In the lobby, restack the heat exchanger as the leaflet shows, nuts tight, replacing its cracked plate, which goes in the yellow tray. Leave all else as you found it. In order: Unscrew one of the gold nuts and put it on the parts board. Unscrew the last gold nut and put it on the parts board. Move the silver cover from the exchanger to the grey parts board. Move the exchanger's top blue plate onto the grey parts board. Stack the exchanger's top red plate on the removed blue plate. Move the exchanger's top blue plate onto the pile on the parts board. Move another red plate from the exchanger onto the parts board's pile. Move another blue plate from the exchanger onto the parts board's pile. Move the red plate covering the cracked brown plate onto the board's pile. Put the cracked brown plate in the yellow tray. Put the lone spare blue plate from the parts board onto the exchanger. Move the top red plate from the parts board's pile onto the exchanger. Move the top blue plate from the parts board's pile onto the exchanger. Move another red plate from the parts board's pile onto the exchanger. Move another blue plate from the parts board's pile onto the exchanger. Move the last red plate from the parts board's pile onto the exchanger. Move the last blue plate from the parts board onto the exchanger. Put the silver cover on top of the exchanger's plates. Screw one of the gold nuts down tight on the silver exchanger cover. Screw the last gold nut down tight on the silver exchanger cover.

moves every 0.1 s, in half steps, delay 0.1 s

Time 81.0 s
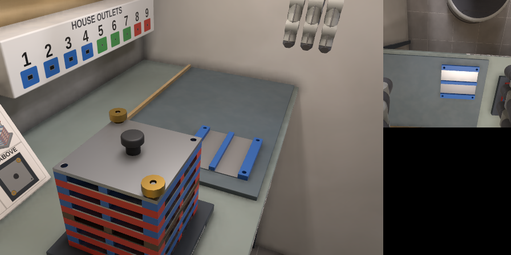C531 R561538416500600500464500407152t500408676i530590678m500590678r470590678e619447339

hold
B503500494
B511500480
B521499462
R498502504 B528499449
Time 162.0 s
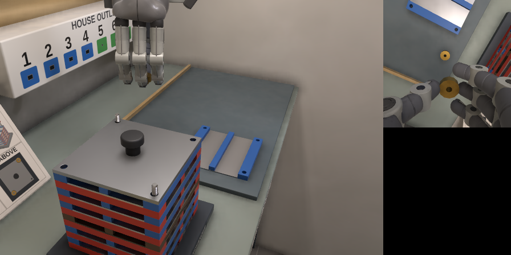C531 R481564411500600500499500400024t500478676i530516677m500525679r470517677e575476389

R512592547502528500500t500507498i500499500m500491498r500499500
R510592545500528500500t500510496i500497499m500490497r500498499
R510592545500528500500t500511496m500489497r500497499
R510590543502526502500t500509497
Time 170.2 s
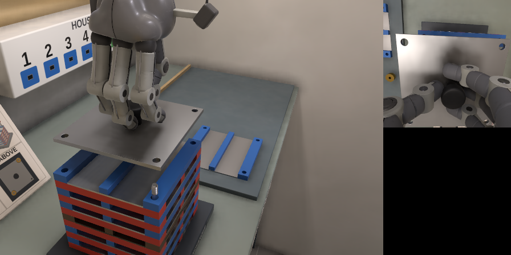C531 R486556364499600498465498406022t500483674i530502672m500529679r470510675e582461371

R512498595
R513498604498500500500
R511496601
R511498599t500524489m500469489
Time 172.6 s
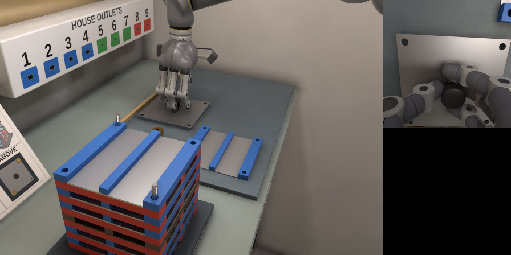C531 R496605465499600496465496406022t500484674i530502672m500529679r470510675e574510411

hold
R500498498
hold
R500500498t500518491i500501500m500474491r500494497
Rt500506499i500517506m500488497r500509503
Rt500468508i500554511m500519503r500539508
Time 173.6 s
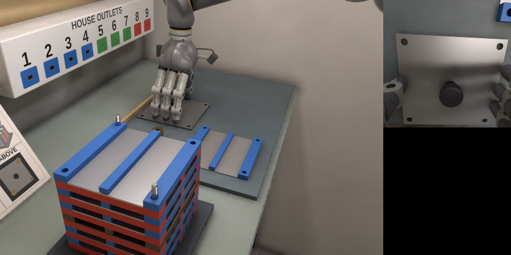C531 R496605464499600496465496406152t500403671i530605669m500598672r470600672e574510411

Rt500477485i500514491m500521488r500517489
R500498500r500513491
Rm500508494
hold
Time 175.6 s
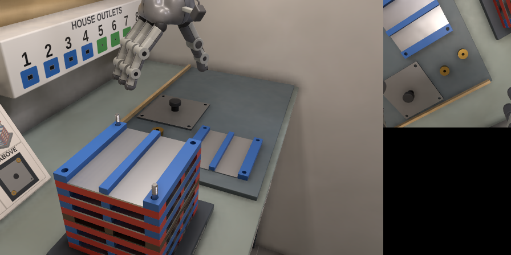C531 R490563418496600498415495447152t500400671i530599673m500599673r470599673e584470388

R486470404498536500500
R484482402500538498500
R485492400500540498500e495476459
R485500398498540500500
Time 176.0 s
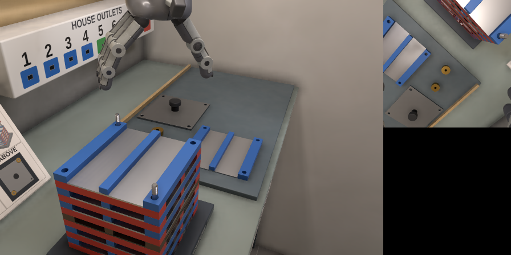C531 R487558396496600499403496475152t500399671i530599673m500599673r470599673e583463377

R487502400498538502500
R485502398500538502500
R485504398500538500500
R487504400500540500500
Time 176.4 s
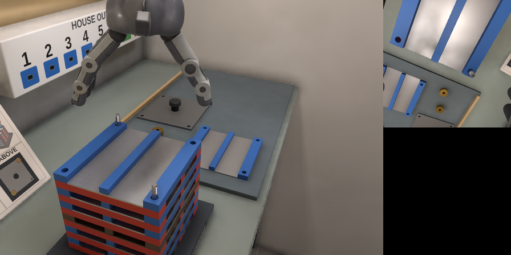C531 R484559373495600501400495505152t500399671i530599673m500599673r470599673e581459367

R486502404500538500500
R487502415498532502500
R490504431498526502500
R494502453500518500500
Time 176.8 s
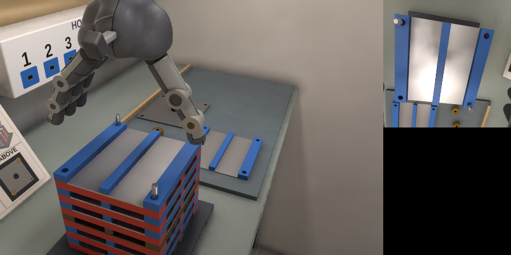C531 R481560354495600502405495530152t500399671i530599673m500599673r470599673e578458359

R496498472500510500500
R499498488
hold
hold
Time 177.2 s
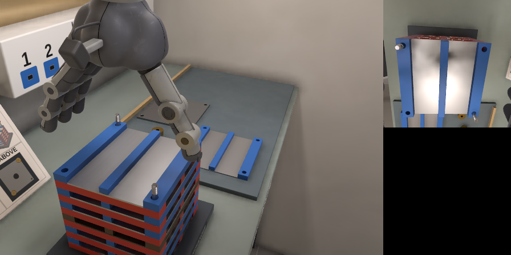C531 R481560350495600502406495535152t500399671i530599673m500599673r470599673e577457357

hold
R500510500
R500524500
R500538500
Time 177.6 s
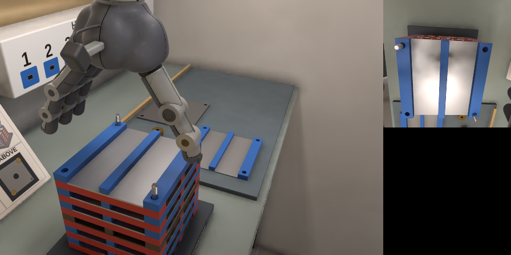C531 R481561350495600502406495535152t500399671i530599673m500599673r470599673e577458358

R500548500t500503502i500497502m500497502r500498502
R500542500t500511505i500489505m500489505r500490505e487514515
R500526500t500511505
R502512500t500510504i500490504m500490504r500489504
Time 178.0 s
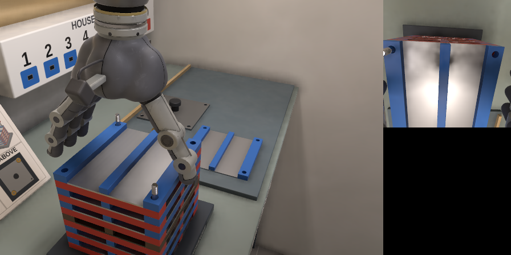C531 R481570350495600502406495535152t500403673i530594676m500593676r470594676e574460360

R500504500t500494497i500490501m500490501r500490501
Ri500486501m500487501r500486501
Rt500499500i500498501m500498501r500498501
Rt500519508i500496503m500496503r500496503
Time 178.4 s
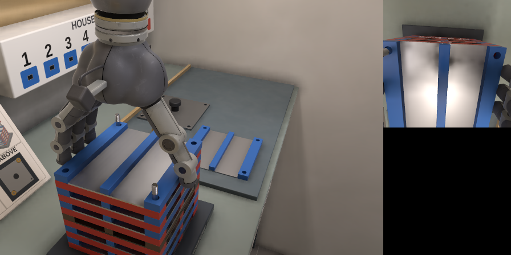C531 R480572351495600502406495535152t500400671i530581678m500581678r470581678e573461360

Rt500535512i500489505m500489505r500490505
Rt500538511i500485505m500485505r500485505
Rt500541511i500477503m500477503r500478503
R500496500500500500500i500476503r500477503
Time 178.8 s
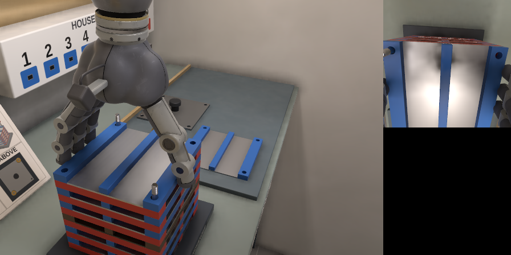C531 R481571350496600502406495535152t500406675i530585679m500584679r470584679e573461360

R500486498498500498500
R502470498498500498500i500478503r500479503
R502454500
R500452498
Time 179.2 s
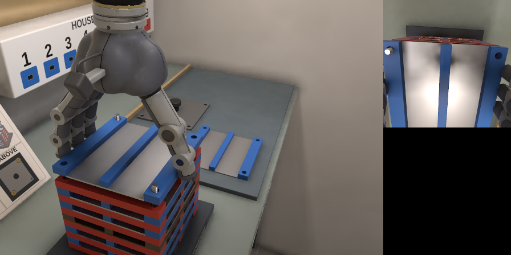C531 R481565350497600501406496535152t500405674i530583678m500583678r470583678e575459359

R500464498
R500478500500500498500
hold
R500498500
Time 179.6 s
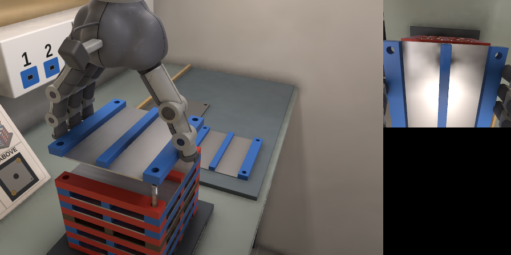C531 R481560350497600501406497535152t500405674i530583678m500583678r470583678e576458358

hold
hold
R507498511
R514498523
R525496540
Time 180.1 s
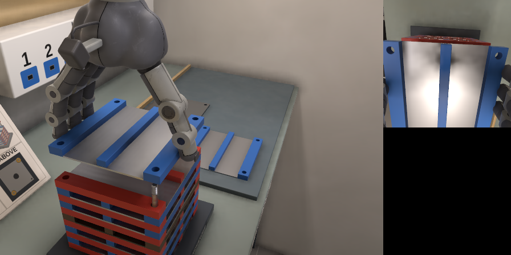C531 R481560351497600501406497535152t500405674i530583678m500583678r470583678e576458358

R533496555
R544496570
R551496581
R553494585
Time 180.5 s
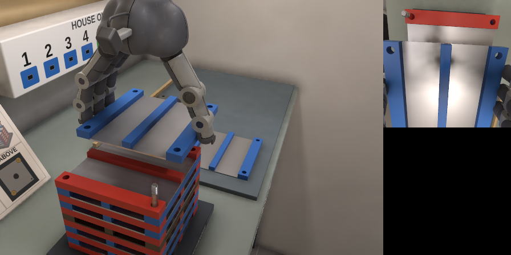C531 R490559365497600501406497534152t500405674i530583678m500583678r470583678e586454360

R553496587
R553496587e537492515
R555496587
R555496587
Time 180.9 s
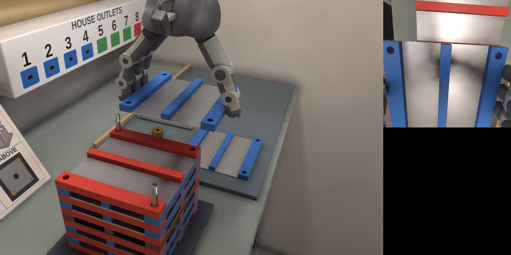C531 R502559384497600501406497534152t500405674i530583678m500583678r470583678e594452363

R553500585
R553508585
R551520585
R549532581
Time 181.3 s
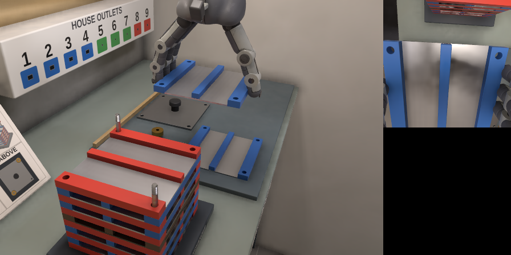C531 R513560404497600501406497534152t500405674i530583678m500583678r470583678e599452367

R548544576
R546552572502500498500
R544556570e508520545
R542558568
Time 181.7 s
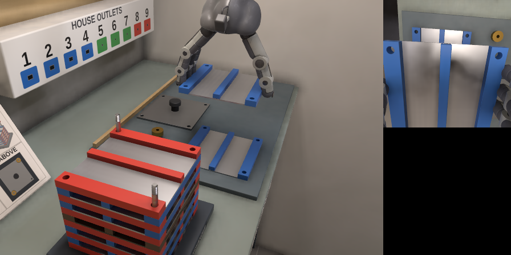C531 R523570421498600501406498534152t500405674i530583678m500583678r470583678e600456376

R542560570
R542558570
R542558568
R544558568
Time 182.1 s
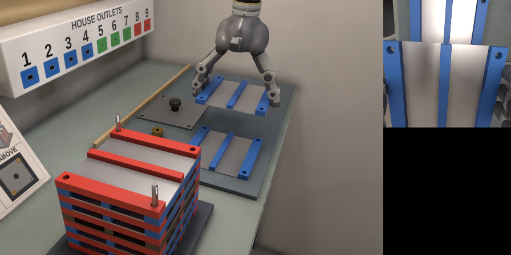C531 R533584436498600501406498534152t500405674i530583678m500583678r470583678e601463387

R542558568
R542560568
R537558561
R528554545
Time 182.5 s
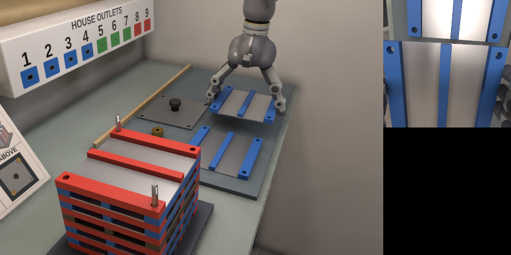C531 R542597452498600501406498534152t500405674i530583678m500583678r470583678e602471398

R518546526
R507534511
R502522504t500529509i500483503m500484503r500485503
R500510500t500510504i500494501m500495501r500495501
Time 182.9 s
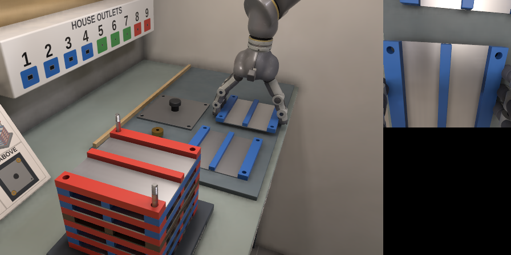C531 R545607457498600501406498534152t500405674i530583678m500583678r470583678e602476402

Rt500499500i500501500m500501500r500501500
Rt500498499i500502500m500502500r500502500
Rt500497499i500503501m500503501r500503501
Rt500497498i500504500m500504500r500504500
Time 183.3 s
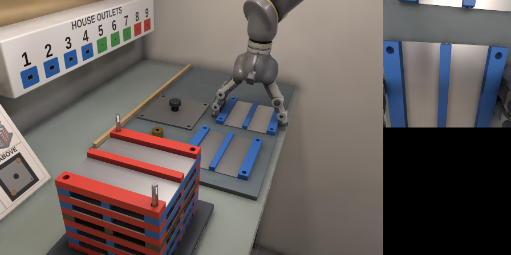C531 R545607457498600502406498534152t500402673i530585677m500585678r470585678e602476402

Rt500490493i500514495m500513495r500513495
Rt500493495i500512496m500513495r500512495
Rt500497498m500510496
Rt500503502i500503499
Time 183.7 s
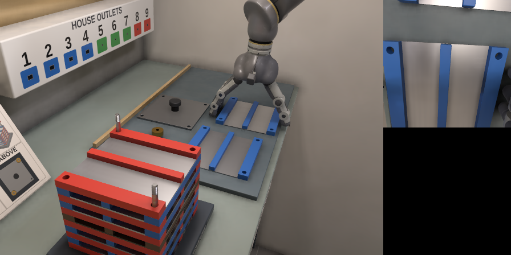C531 R545608457498600502406497534152t500396669i530596674m500596675r470595675e602476402

Rm500500499
hold
hold
hold
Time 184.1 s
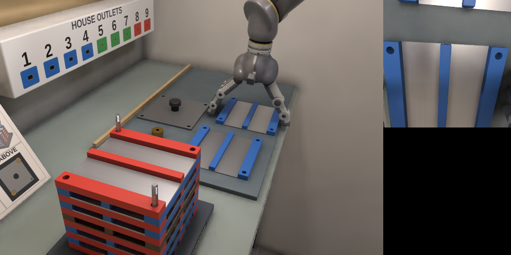C531 R545608457498600502406497534152t500399671i530599673m500599673r470599673e602476402

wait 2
R498486500
R498472496
R493454485500494500500e514478481
R484442475500488500500
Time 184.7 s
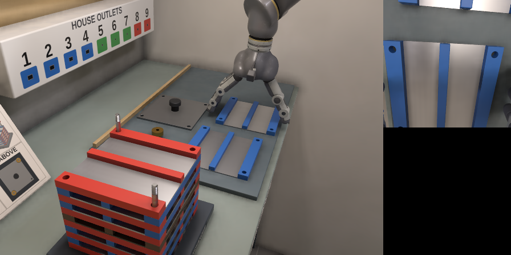C531 R545603456498600502406497534152t500399671i530599673m500599673r470599673e603473400

R474436456500480500500
R464438435498472500500
R458440426498470500500
R458442424500468500500
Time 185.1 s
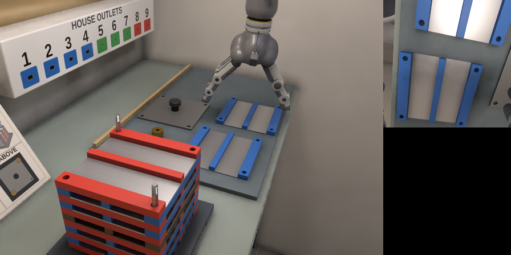C531 R538589445497600501401497517152t500399671i530599673m500599673r470599673e604465390

R456444424498468500500
R456444424498468500500
R456444424498468500500
R457444422498468500500
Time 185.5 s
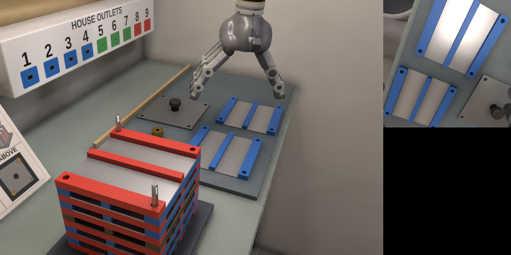C531 R529577428497600501400497492152t500399671i530599673m500599673r470599673e604458380

R455444422498468500500
R454444424498466500500e498484472
R453450422498466500500e498488476
R453458420498466500500e492492477
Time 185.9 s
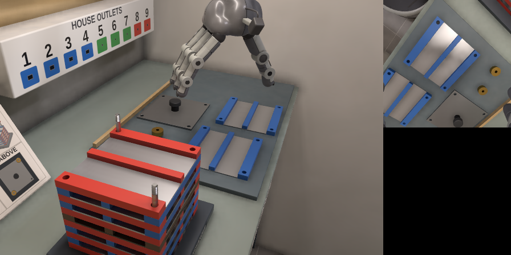C531 R520566412496600500405497470152t500399671i530599673m500599673r470599673e603454373

R451472413498464500500e485496483
R449482411498462500500e481500490
R447492411498462500500e476504498
R447500411500462500500e470508503
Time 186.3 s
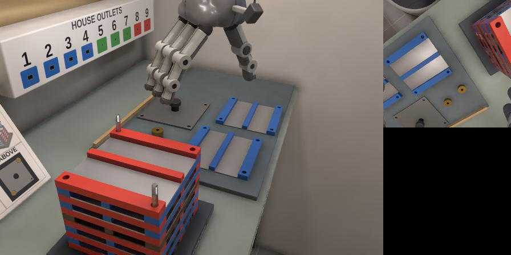C531 R510559393497600498417497444152t500399671i530599673m500599673r470599673e600453369

R448504409500462500500
R448504409498462502500
R448504409498460502500
R449504411498462502500
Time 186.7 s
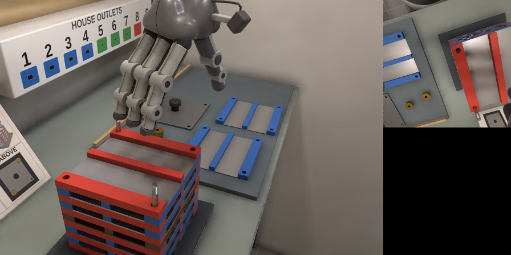C531 R497559370498600497440496420152t500399671i530599673m500599673r470599673e590456370

R455504420500468500500
R462504434500472500500
R474502454498480502500
R484500473498488502500
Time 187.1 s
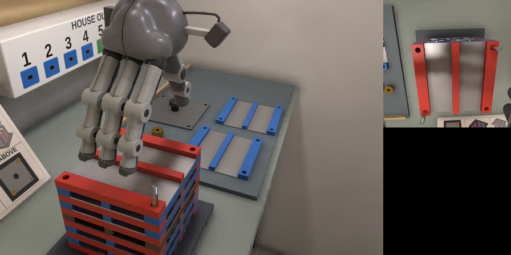C531 R488560355499600497460497409152t500399671i530599673m500599673r470599673e582459369

R493500487
R498500496500498500500
R500500500
hold
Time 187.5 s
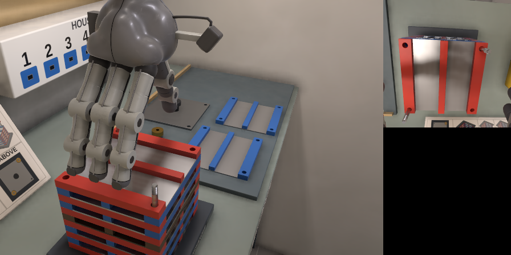C531 R486560351499600496465496406152t500399671i530599673m500599673r470599673e580461369

hold
R500508500
R500518500
R500534500
R500546500
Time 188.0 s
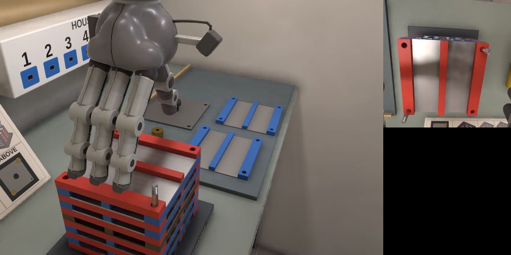C531 R486562351499600496465496406152t500399671i530599673m500599673r470599673e579461370

R500550500
R500548500t500505503i500494503m500499501r500496502
R502538500t500513505i500486505m500491506r500488505
R500522500e495510512
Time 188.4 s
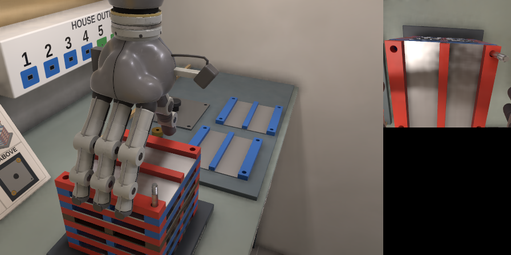C531 R486574351499600496465496406152t500400672i530597675m500598673r470597674e575465372

R500510500t500505502m500489504r500491503
Rt500492496i500489500m500487501r500489501
Ri500499500m500488500r500488500
Rt500497499i500500501m500501500r500500501
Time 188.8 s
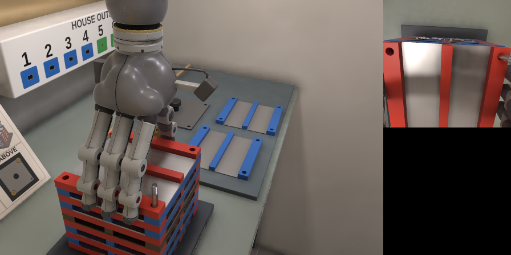C531 R486576351499600496465496406152t500401672i530583678m500584678r470583678e575466373

Rt500515507i500497502m500501502r500499502
Rt500532512i500485504m500490504r500493503
Rt500538512i500479505m500480505r500480505
Ri500478505r500478505
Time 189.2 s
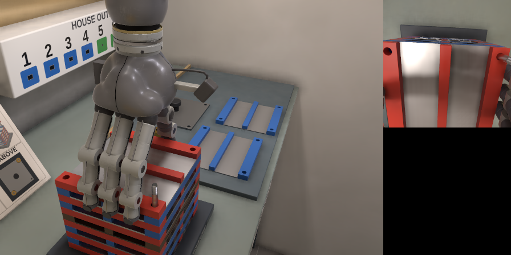C531 R486576351499600496465496406152t500404673i530584679m500584679r470584678e575466373

R500496498500500500500t500540511i500473503m500476503r500473503
R500488500502500500500i500474503r500474503
R500476500502500500500
R500462500i500476503m500479503r500476503
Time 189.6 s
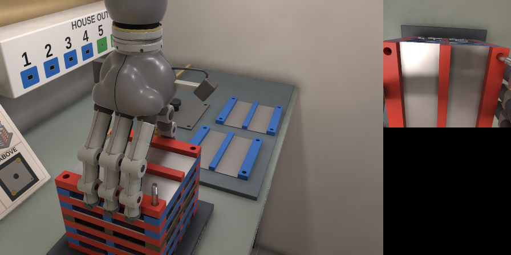C531 R486574351499600498465497406152t500403673i530582678m500582679r470582678e576464372

R500452500
R500450500
R502458500
R500470500
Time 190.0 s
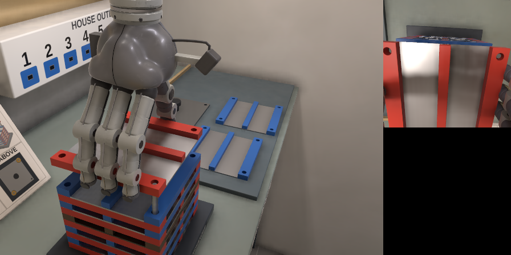C531 R486564351499600498465497406152t500403673i530582678m500582678r470582678e579461369

R500482500
hold
hold
hold
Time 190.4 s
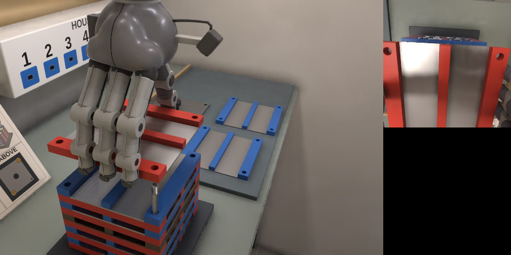C531 R486561351499600497465497406152t500403673i530582678m500582678r470582678e580461369

R502490504t500540512
R507480513
R519478532
R534484551
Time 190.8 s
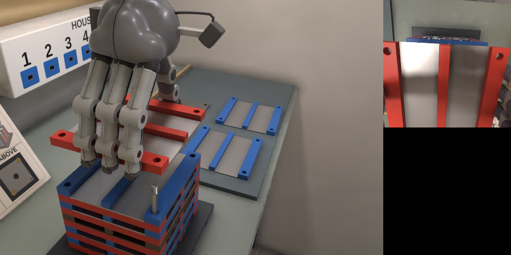C531 R488558354499600498465497406152t500402673i530581678m500581678r470581678e583459369

R544492570
R551498583
R553500587e547490514
R553500587t500539512i500476504e543492514
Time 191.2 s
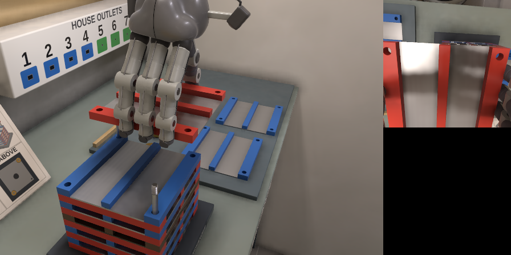C531 R497557369499600497465497406152t500402673i530581678m500581678r470581678e591456370

R555502587e539492509
R555502585e538494507
R553502585e533496509
R553506587e531500513
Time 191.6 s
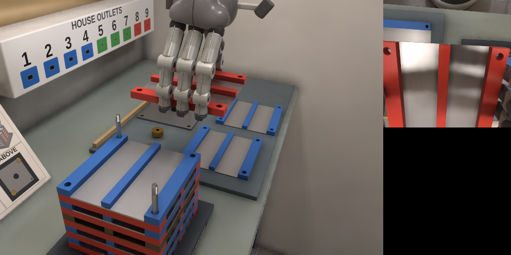C531 R509558389499600497465497406152t500402673i530581678m500581678r470581678e600454372

R553514587
R553524583
R549536579
R548544576
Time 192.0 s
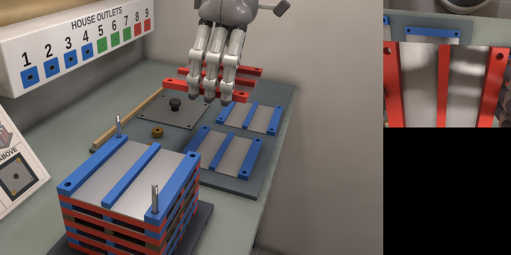C531 R521562408499600497465497406152t500402673i530581678m500581678r470581678e607455376

R546550574
R546552574
R546554572
R546554572e518530546
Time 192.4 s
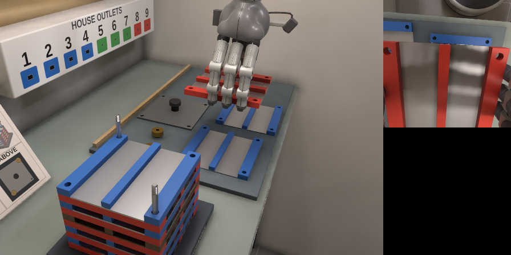C531 R531573424499600497465497406152t500402673i530581678m500581678r470581678e610460385

R544554572t500538511r500476504
R546554574
R544552572
R544552570
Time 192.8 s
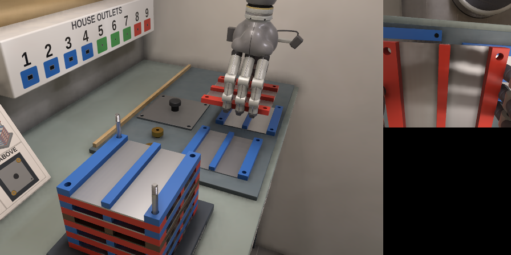C531 R542587443499600497465497406152t500402673i530581678m500581678r470581678e614469397

R542556568
R539556562
R528554543
R516548525
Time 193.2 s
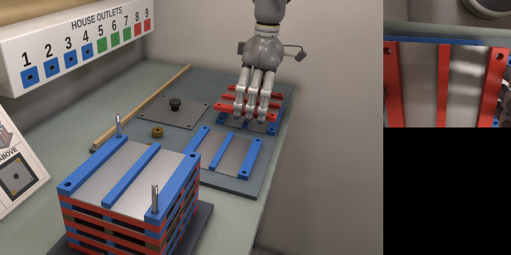C531 R550600456499600497465497406152t500402673i530581678m500581678r470581678e616478406

R505536510
R500524502t500527510i500481504m500484504r500482504
R500510498t500509504i500494501m500495501r500494501
Rt500499500i500501500m500501500r500501500
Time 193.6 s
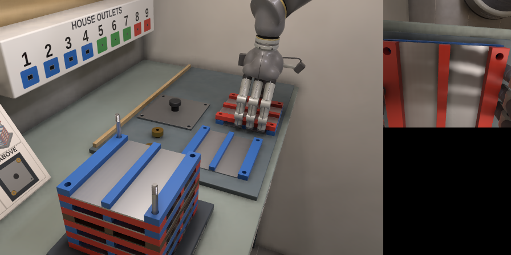C531 R551606458499600498465497406152t500402673i530581678m500581678r470581678e615481408

Rt500498499i500502500m500502500r500502500
Rt500498498i500503500m500503500r500503500
Rt500498498i500504500m500504500r500504500
Rt500491493i500516495m500515495r500516495
